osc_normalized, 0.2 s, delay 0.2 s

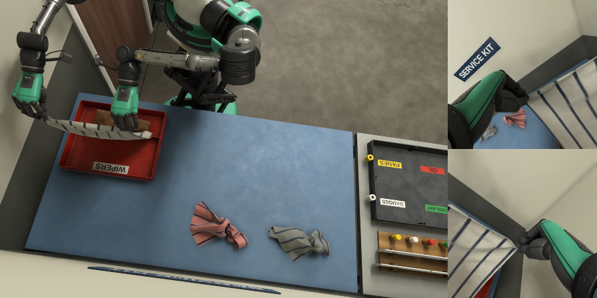R 665 -55 1185, 29 20 -94, 77 54 35, 0, tips 14 47 124, 23 51 126, 4 47 125, -13 47 122, -28 49 109. L 520 156 1187, 29 20 -94, -77 -54 -35, 0, tips 13 -44 124, 20 -51 126, 3 -47 125, -13 -47 122, -27 -49 109. Base. Camera 655 625 2083, -31 -19 -93, -66 75 7

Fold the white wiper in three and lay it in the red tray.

[0.020, 0.009, -0.021, 0.000, 0.000, 0.000, 1.00, 0.000, 0.000, 0.000, 0.000, 0.000, 0.000, 0.000, 0.000, 0.000, 0.000, 0.000, 0.000, 0.000, 0.000, 0.000, 0.017, 0.010, -0.018, 0.000, 0.000, 0.000, 1.00, 0.000, 0.000, 0.000, 0.000, 0.000, 0.000, 0.000, 0.000, 0.000, 0.000, 0.000, 0.000, 0.000, 0.000, 0.000, 0.000, 0.000, 0.000]
